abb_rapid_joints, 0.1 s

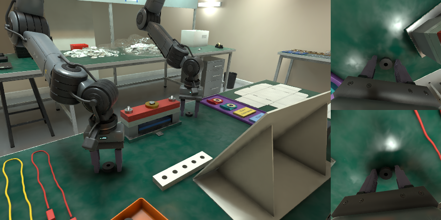R joints -8 13 -9 85 -38 -71 -102, 339 -230 795, 0 0 -100, -50 -87 0, 50. L joints -32 -10 -5 101 28 -67 106, 210 197 794, 0 0 -100, -73 -68 0, 50. Torso joints 618. Base. Camera 788 -382 1179, -72 55 -42, 60 80 3
T_ROB_R: MoveAbsJ [-7.9,13.0,-9.4,85.4,-38.5,-71.5,-101.9], vmax, fine, tool0;
T_ROB_R: g_MoveTo 49.6;
T_ROB_L: MoveAbsJ [-31.7,-9.7,-5.1,100.7,28.2,-66.7,105.9], vmax, fine, tool0;
T_ROB_L: g_MoveTo 49.8;
Set_torso [617.6];
Set_base [0.0,0.0,0.0];

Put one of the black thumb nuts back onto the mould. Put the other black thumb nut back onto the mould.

T_ROB_R: g_MoveTo 9.6;
T_ROB_L: MoveAbsJ [-31.7,-9.8,-5.0,100.7,28.4,-66.7,106.1], vmax, fine, tool0;
T_ROB_L: g_MoveTo 9.8;
Set_base [-0.2,0.2,0.0];
